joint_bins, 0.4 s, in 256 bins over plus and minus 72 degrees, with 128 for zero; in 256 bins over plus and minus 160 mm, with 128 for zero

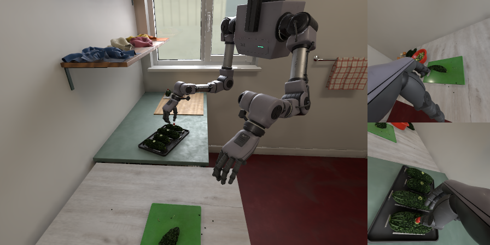R joints 0 -4 98 3 -62 -11, 481 -232 95, -1 0 -100, 99 16 0, 26, tips 15 25 125, 22 66 125, 5 65 125, -11 40 66, -27 37 59. L joints 23 24 88 24 -74 -1, 592 425 239, 0 0 -100, -100 0 0, 96, tips 15 12 123, 26 -105 124, 5 -106 125, -16 -106 122, -40 -102 103. Torso joints 585. Base. Camera 962 766 674, -44 -76 -47, -86 51 -3

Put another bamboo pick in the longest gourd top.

128 128 128 128 128 128 62 128 131 127 128 129 128 128 129 128 128 128 128 128 128 128 128 128 128 128 128 128 255 128 128 128 128 128 128 128 128 128 128 128 128 128 128 128 128 128 128 128
